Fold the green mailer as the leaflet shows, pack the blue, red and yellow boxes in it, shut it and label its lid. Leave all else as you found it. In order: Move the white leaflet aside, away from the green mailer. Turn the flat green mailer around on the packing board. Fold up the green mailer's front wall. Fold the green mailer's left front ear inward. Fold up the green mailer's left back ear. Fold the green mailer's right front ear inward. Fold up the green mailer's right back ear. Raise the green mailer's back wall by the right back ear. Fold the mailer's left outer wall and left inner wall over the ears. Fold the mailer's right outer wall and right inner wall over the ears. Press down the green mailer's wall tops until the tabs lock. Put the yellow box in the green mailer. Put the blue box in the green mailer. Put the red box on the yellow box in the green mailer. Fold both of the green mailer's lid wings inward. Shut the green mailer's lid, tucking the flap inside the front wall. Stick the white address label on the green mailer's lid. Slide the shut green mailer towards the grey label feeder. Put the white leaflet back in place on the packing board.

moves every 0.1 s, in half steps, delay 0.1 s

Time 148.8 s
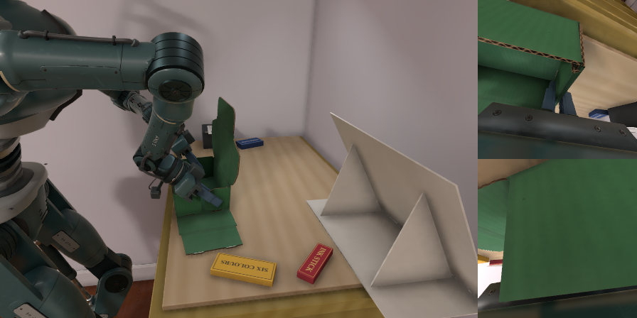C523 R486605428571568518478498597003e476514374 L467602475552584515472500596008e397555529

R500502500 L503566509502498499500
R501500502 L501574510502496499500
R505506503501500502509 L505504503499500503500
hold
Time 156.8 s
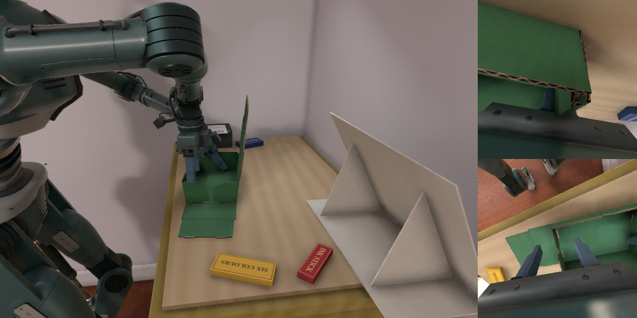C523 R468590438501600500501500600062e476504369 L487609487554584499501500600009e399548533

hold
hold
R523502463
R544502424498500501500
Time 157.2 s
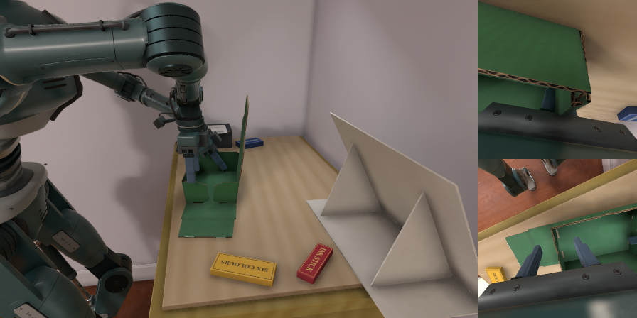C523 R468590438501600500501500600062e476504369 L487609487554584499501500600009e399548533

R550506409e499490420
R542512412498500501500 L498520501499500492500
R528526413496500501500 L499520503495500491500
R516542410 L499520503490498491500
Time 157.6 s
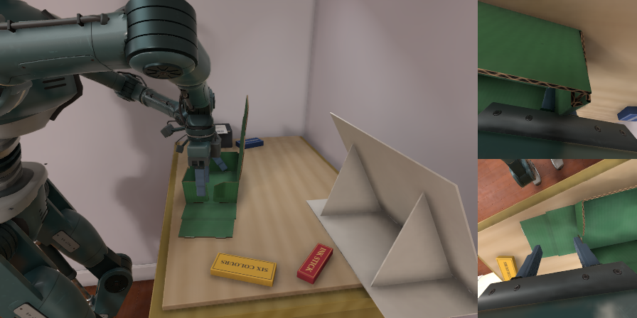C523 R478592419501600499501501600062e476502352 L487609487554584499501501600009e399548533

R506550411496500501500
R504552412496500499500 L501520502
R504552412496500499500e479534431 L500520500497500492500
R502550419e473546431
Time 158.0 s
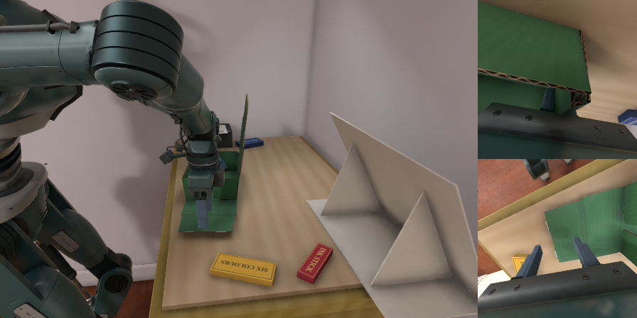C523 R480602399500600497501503600062e473506337 L487608487554584496500505600009e398547533

R502546449e479546456
R503540482
R503524508
R501512521498500501500
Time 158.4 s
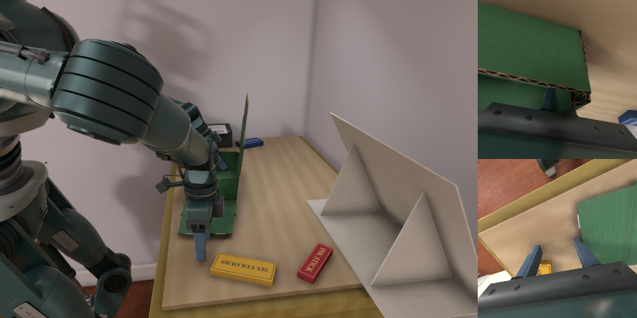C523 R480611388500600496501504600061e469515328 L487608487554584495501505600009e398546533

R501512523
hold
hold
R502500512
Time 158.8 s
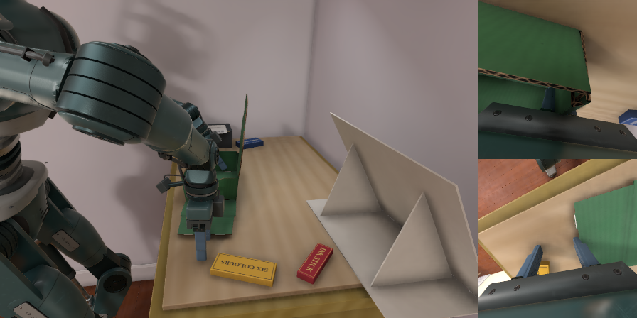C523 R480611389500600495501505600061e469515329 L487608487554584495501505600009e398546533

R502488512502500499500
R501472516510500499500
R500460525519500500500
R501452540527498499500 L499520498506500492500
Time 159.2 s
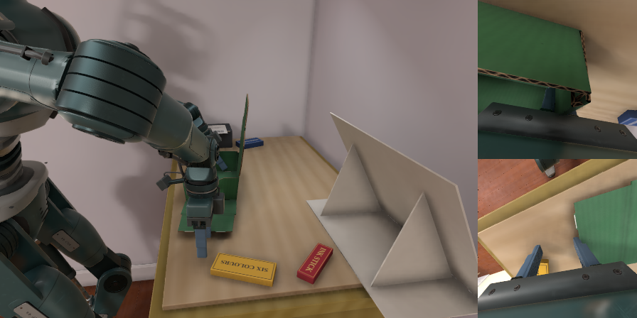C523 R480609389501600497502503600061e469514327 L487609488554584496501505600009e398546533

R501446552532498496500 L501520496508500491500
R503452552527502491500 L500520494503500491500
R503462546520502489500
R504468543518502490500 L500520494499500492500
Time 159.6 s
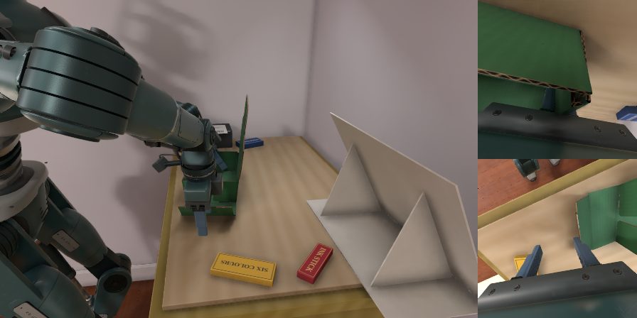C523 R480598398504598517501483599062e465511321 L487608488554584500501500600009e399547533

R503470539518502490500
R501482523
hold
hold
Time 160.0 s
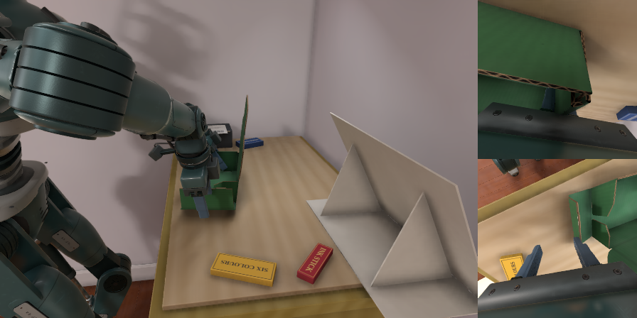C523 R480592405511596527500472596062e465511320 L487609488554584500501500600009e399547533

hold
R503504520515500501508 L500520494493498492500
R503508541532500502500 L500520494487498492500
R504514556537500502500 L500520494489500491500
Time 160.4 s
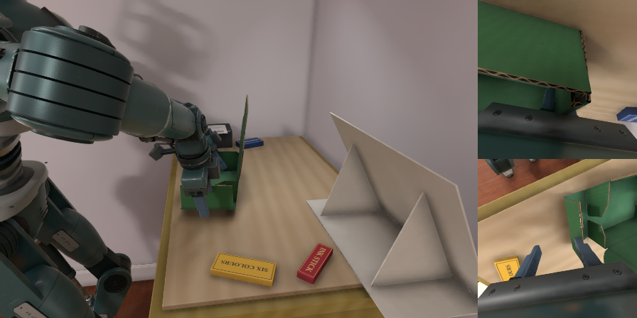C523 R480592408510593535500465594069e464512320 L487609488554584498501502600009e399547533

R506518563536500501500e503530509 L500520494
R506526561535500499500e504534511
R504534549535500499500
R503536539534500501500
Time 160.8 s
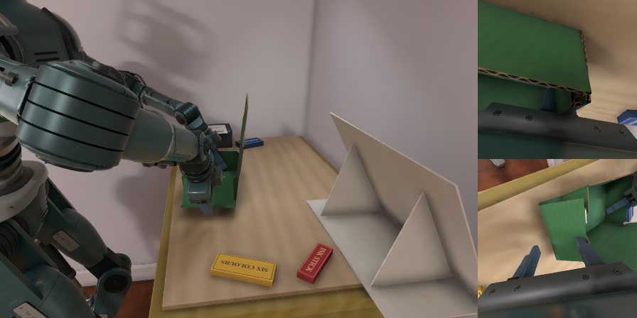C523 R481597420509580559500440580070e464519320 L487609488554584496501505600009e398546533

R504530530530500501500
R503518516519502500500
R502506506
hold
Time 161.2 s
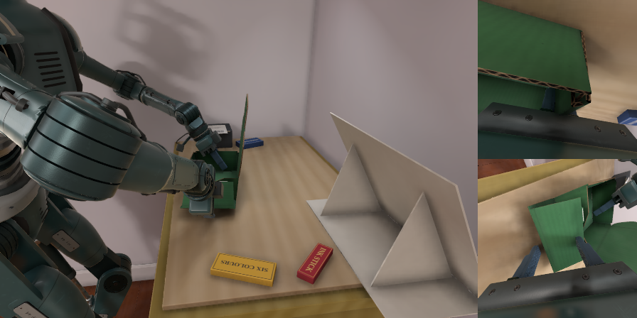C523 R481602425509567573501426568070e463527321 L487609488554584496501505600009e398546534

hold
hold
R501500510498506494492
R502496518497512486500
R506486523496518482500 L500520494501498491500
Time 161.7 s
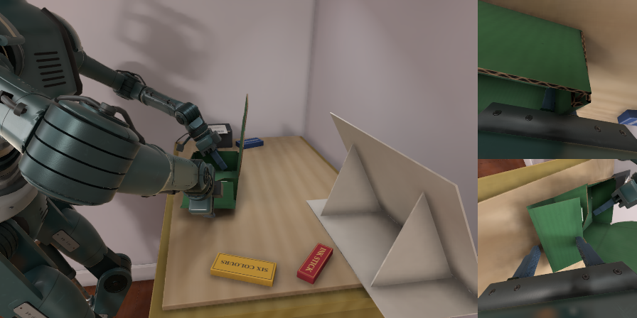C523 R481602426512568573500427568067e462529320 L487609488554584495501505600009e398546534

R511474526496520482500 L500520494506498492500
R513470532491518480500 L500520494506500492500
R515474537485518480500 L500520494503500491500
R516482535480518479500
